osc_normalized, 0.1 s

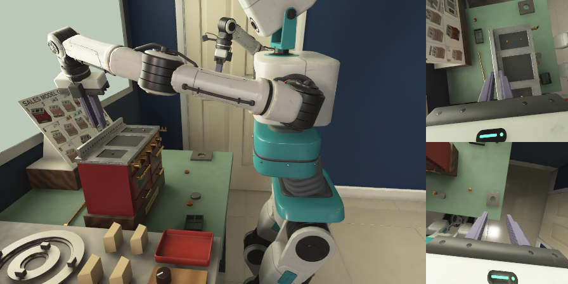R 305 -380 340, 19 0 -98, 0 -100 0, 52. L 621 87 316, 0 -35 -94, -100 0 0, 14. Base. Camera 169 871 592, 11 -92 -38, -99 -12 -1

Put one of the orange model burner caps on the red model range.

[0.011, 0.017, 0.000, 0.007, 0.001, 0.007, 0.18, 0.000, 0.000, 0.000, 0.000, 0.000, 0.000, 0.78, 0.000, 0.000, 0.000]
